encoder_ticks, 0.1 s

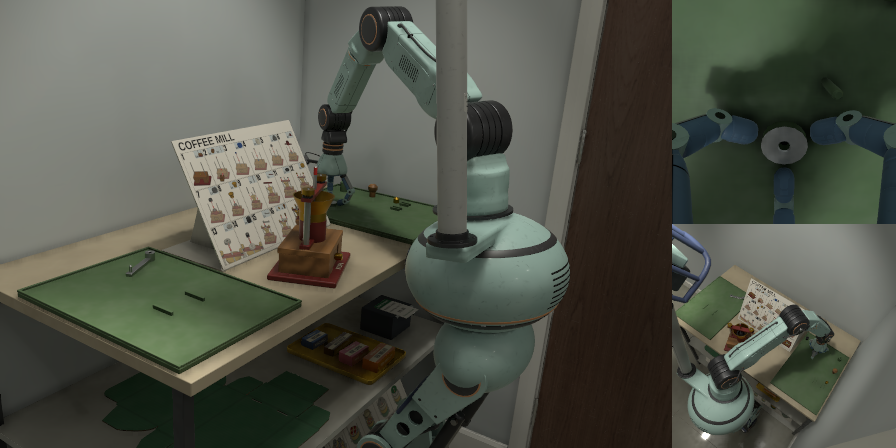R joints 26 49 87 5 38 84, 490 -252 15, 0 0 -100, -41 -91 0, 47, tips 0 -31 133, 27 16 132, -27 16 133. Torso joints 287. Base. Camera -533 1267 563, 52 -79 -32, -82 -56 6
2344,2603,3039,2105,2478,3007,47,0,-31,133,27,16,132,-27,16,133,287,0,0,2048

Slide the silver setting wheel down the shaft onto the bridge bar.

2344,2603,3039,2105,2478,3013,48,0,-32,133,27,15,132,-27,16,132,287,0,0,2048
